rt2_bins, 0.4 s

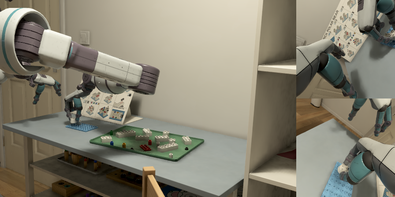R 652 -34 55, -1 0 -100, 22 98 0, 14, tips 23 33 153, 25 79 154, 9 56 79. L 679 148 142, 40 27 -88, -84 48 -24, 119, tips 22 14 152, 30 -130 154, 6 -130 154. Camera -1048 -1081 567, 92 34 -20, 35 -94 3

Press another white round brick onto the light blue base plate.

0 128 129 118 128 128 128 255 128 128 128 128 128 128 128 128 128 128 128 128 128 128 128 0 128 128 128 128 128 128 128 128 128
